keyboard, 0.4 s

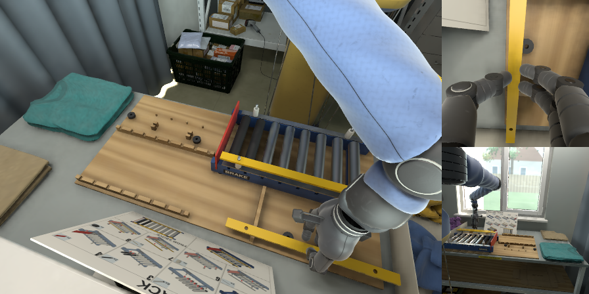R 218 559 124, -1 100 0, 32 0 95, 10, tips 0 -17 177, 15 16 178, -15 16 178. Base. Camera 653, 0 81 59, 100 0 0

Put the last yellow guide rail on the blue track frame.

> d1 f18
